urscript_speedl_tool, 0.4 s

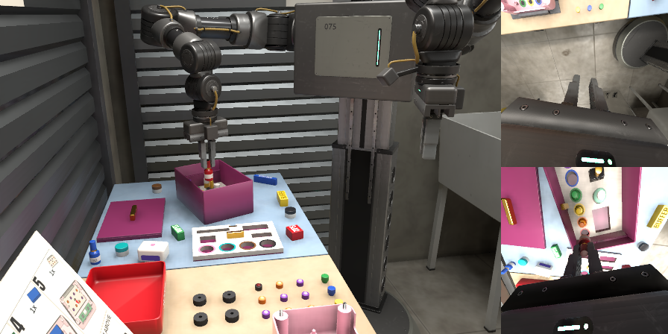R -126 388 1143, 0 100 1, 87 -1 48, 13. L 312 239 749, 1 100 1, 19 -1 98, 19. Base. Camera 553, -1 33 94, 100 2 0

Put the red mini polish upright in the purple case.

speedl(in_tool([-0.029, -0.003, 0.017, 0.00, 0.00, 0.00]), a=5) # right
rq_move(235) # right
speedl(in_tool([0.000, 0.000, 0.000, 0.00, 0.00, 0.00]), a=5) # left
rq_move(211) # left
set_base([0.000, 0.000, 0.000])
